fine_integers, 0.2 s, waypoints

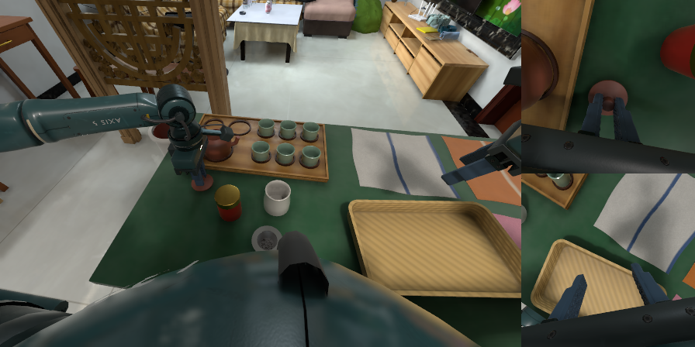R 409 -314 169, 24 24 -94, 70 -71 0, 65. L 428 213 30, -1 0 -100, -100 -8 1, 17. Base. Head 8 50. Camera 106 11 458, 64 9 -76, 14 -99 0
40903,-31447,16949,-27509,-11263,-4795,6485,42753,21328,2950,23027,-21250,-50,1681,0,0,0,1400,8709

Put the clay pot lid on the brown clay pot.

40903,-31447,16948,-27509,-11263,-4795,6485,42753,21328,3551,23021,-21253,-44,1439,-7,1,0,1391,8681
